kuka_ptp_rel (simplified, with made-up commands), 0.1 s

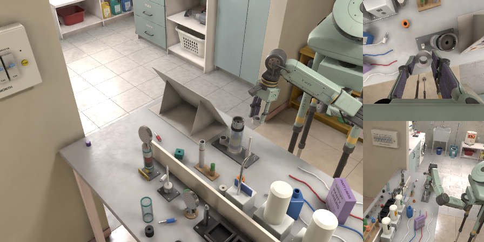R joints -33 117 60 98 64 107 -52, 627 -188 1126, 13 -6 -99, -42 -91 0, 38. Torso joints 620. Base. Camera 1626 188 1944, -61 -47 -64, -60 80 -1

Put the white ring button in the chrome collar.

PTP_REL {A1 3.54, A2 0.65, A3 1.41, A4 -2.68, A5 0.35, A6 0.02, A7 2.14}
GRIP(32.8)
SET_torso({t1 -1.5})
